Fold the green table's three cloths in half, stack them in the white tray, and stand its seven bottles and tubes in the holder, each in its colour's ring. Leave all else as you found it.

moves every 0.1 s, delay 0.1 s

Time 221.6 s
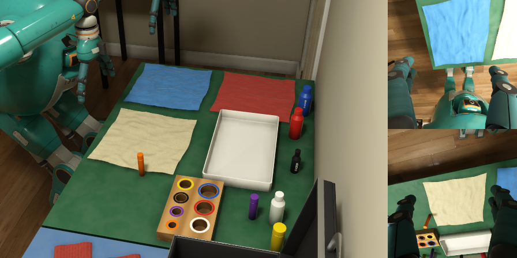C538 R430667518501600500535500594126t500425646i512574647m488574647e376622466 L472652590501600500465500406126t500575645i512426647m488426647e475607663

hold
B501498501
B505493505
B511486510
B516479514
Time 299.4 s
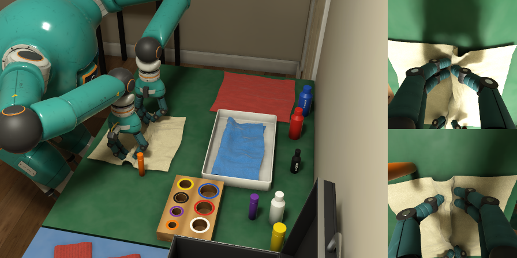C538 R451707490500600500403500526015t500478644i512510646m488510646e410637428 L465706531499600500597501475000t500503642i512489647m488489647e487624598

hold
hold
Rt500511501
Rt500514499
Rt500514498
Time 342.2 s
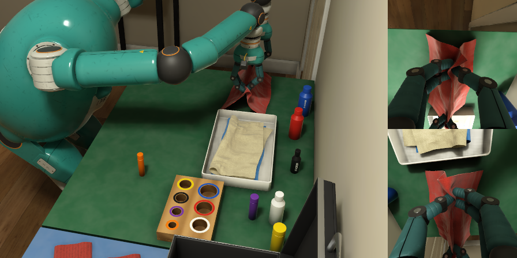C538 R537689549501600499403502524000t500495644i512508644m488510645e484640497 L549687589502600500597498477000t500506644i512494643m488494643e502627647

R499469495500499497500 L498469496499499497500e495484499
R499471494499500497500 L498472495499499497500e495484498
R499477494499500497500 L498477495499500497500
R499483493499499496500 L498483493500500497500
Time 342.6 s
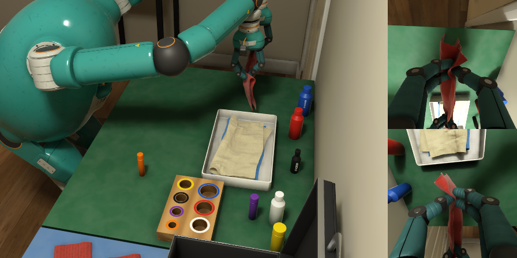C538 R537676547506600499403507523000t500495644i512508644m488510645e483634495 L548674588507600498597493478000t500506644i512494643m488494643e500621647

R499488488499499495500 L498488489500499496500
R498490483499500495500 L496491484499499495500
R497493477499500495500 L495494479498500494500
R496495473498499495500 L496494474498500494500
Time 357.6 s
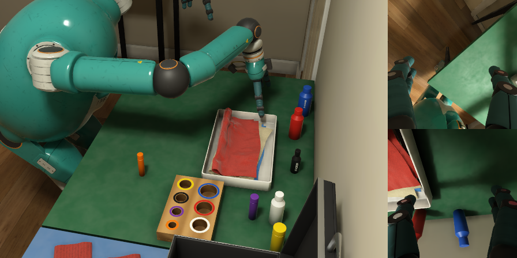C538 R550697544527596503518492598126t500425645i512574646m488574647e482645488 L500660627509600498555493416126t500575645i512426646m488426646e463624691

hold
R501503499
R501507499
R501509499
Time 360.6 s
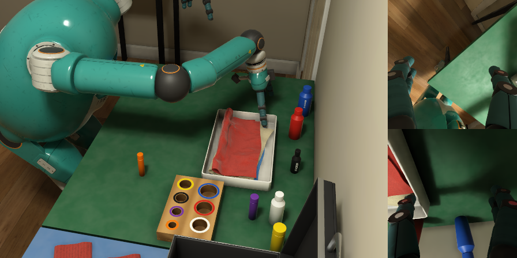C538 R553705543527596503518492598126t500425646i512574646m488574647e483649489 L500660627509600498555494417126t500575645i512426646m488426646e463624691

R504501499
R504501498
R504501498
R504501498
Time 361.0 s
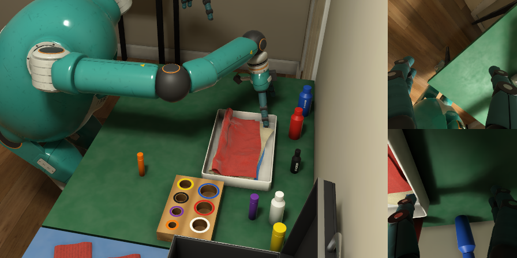C538 R554705542527596503518492598126t500426646i512574646m488574647e483649490 L500660627509600498555494417126t500575645i512426646m488426646e463624691

R504501498t500499499
R503501498
R503500498t500499500
R503500499
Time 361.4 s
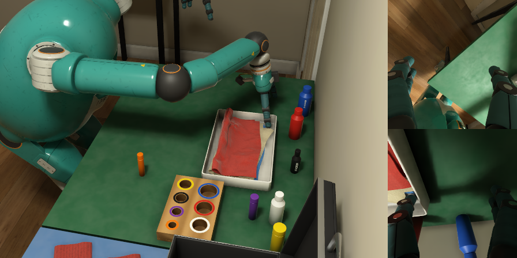C538 R556706542527596503518492598126t500425645i512574646m488574647e483649490 L500660627509600498555494417126t500575645i512426646m488426646e463624691

hold
R501500500
hold
R500500500
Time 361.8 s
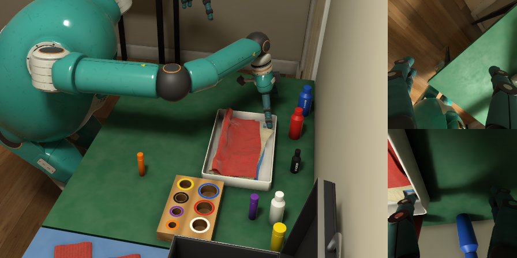C538 R557706541527596503518492598126t500425646i512574646m488574647e483649491 L500660627509600498555494417126t500575645i512426646m488426646e463624691

R500499500
R500496500
R499492500
R495489499
R491488499
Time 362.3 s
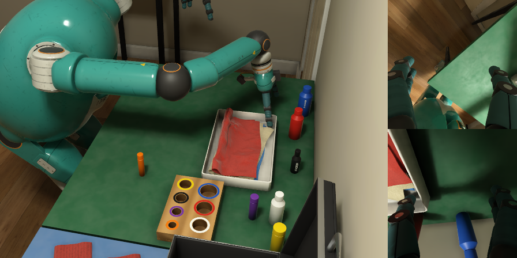C538 R556704541527596503518492598126t500425646i512574646m488574647e483649491 L500660627509600498555494417126t500575645i512426646m488426646e463624691

R485491498
R481495499
R486498499
hold
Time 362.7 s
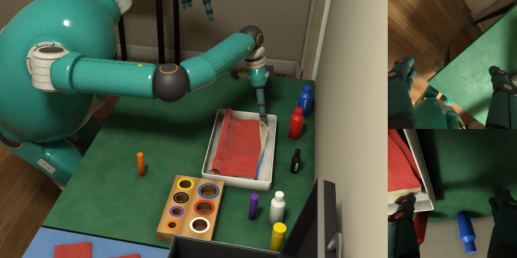C538 R551700541527596503518492598126t500425646i512574646m488574647e482647485 L500660627509600498555494417126t500575645i512426646m488426646e463624691

hold
hold
R504500499
R509500499
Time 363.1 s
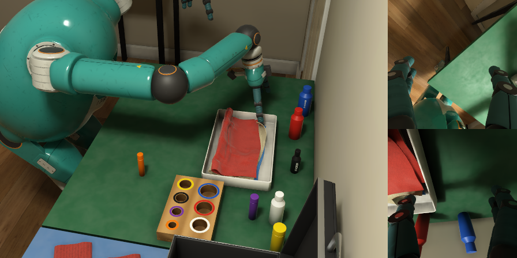C538 R549700541527596503518492598126t500425646i512574646m488574647e482647484 L500660627509600498555494417126t500575645i512426646m488426646e463624691

R512501500
R512502500e503497510
R511502502
R509501504
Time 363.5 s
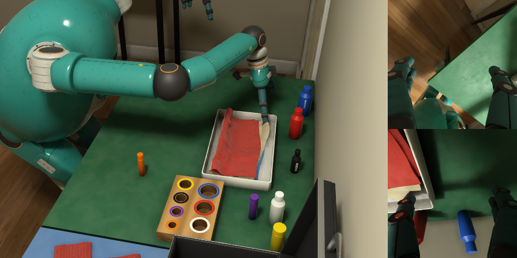C538 R554701540527596503518492598126t500425646i512574646m488574647e483647488 L500660627509600498555494417126t500575645i512426646m488426646e463624691

R505500506
R503498506
R501499504
R500500502
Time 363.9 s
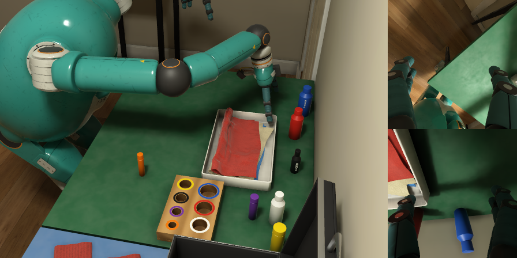C538 R556701542527596503518492598126t500425646i512574646m488574647e483646492 L500660627509600498555494417126t500575645i512426646m488426646e463624691

hold
hold
R497497501
R494496501501500500500
R492497501
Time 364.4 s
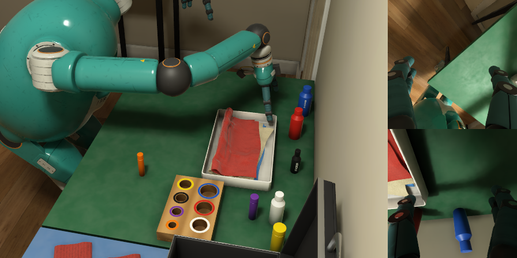C538 R556700543527596503518492598126t500425646i512574646m488574647e484646492 L500660627509600498555494417126t500575645i512426646m488426646e463624691

R490501501
R489504501
R490507501
R494509501
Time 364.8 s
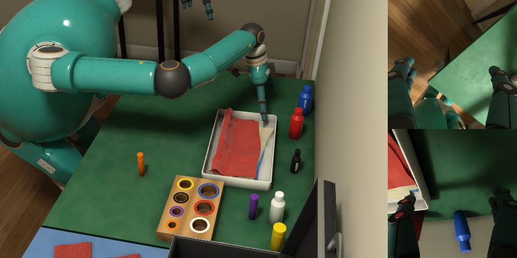C538 R552700544527596504518491598126t500425646i512574646m488574647e483646488 L500660627509600498555494417126t500575645i512426646m488426646e463624691

R498510500
R500510500
R500509500
R500505500
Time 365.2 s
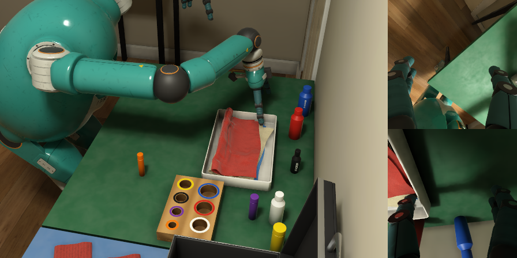C538 R550704544527596504518491598126t500425646i512574646m488574647e482648487 L500660627509600498555494417126t500575645i512426646m488426646e463624691

R500502500
hold
hold
R501501499t500501500
R503501499
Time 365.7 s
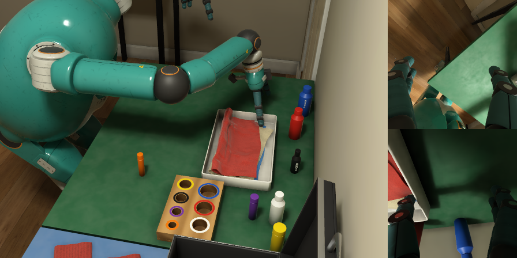C538 R550705544527596503518491598126t500424646i512574646m488574647e483649488 L500660627509600498555494417126t500575645i512426646m488426646e463624691

R504501499
R504501499t500501500
R504501499
R504501500
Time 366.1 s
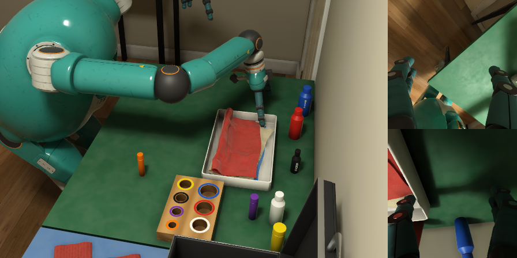C538 R551705544527596503518491598126t500425645i512574646m488574647e483649488 L500660627509600498555494417126t500575645i512426646m488426646e463624691

R504501500
R503501499
hold
R501501500
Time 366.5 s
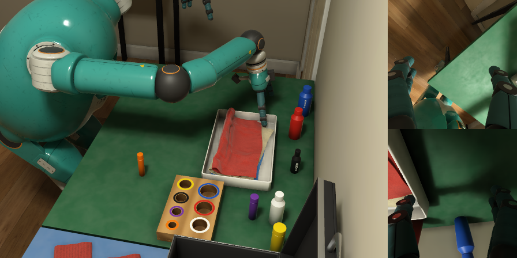C538 R553705543527596503518491598126t500424645i512574646m488574647e483649489 L500660627509600498555494417126t500575645i512426646m488426646e463624691

hold
Rt500502501
hold
R502501499
R503501499
R504502499
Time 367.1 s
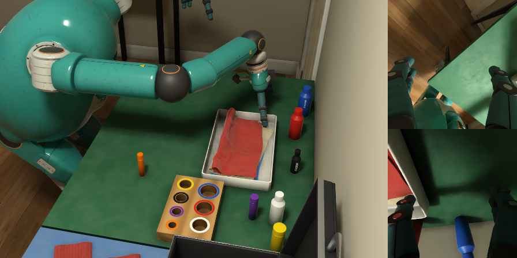C538 R553705543527596503518492598126t500425645i512574646m488574647e483649489 L500660627509600498555494417126t500575645i512426646m488426646e463624691

R504502499
R504502499
R504502499
R503502499
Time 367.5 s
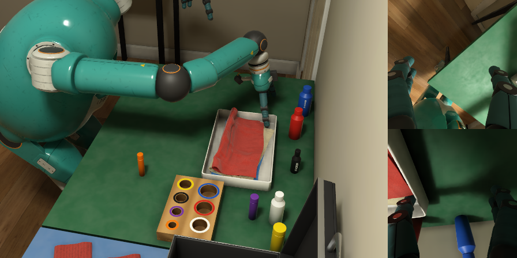C538 R555706543527596503519492598126t500425645i512574646m488574647e483649490 L500660627509600498555494417126t500575645i512426646m488426646e463624691

R502502499
R502502500
R502501500t500501501
R501497500
